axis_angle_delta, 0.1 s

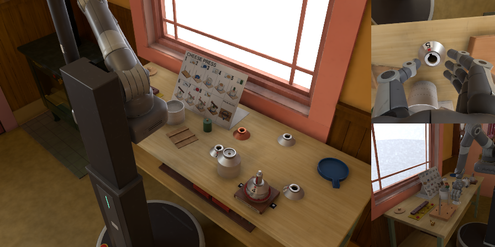R 277 243 59, 1 5 -100, 12 99 5, 59, tips 0 -42 175, 30 41 178, 0 40 178, -30 40 178. Base. Camera -569 -915 1219, 54 55 -64, 68 -73 -5

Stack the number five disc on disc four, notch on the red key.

position: -0.2 -0.2 -1.4; rotation: -0.61 0.42 0.67 0.1; gripper: 3.7; thumb: 0.0 1.1 0.0; index: 0.0 -1.2 0.0; middle: 0.0 -1.3 -0.1; ring: 0.0 -1.2 0.0
base: 0.0 0.0 0.0
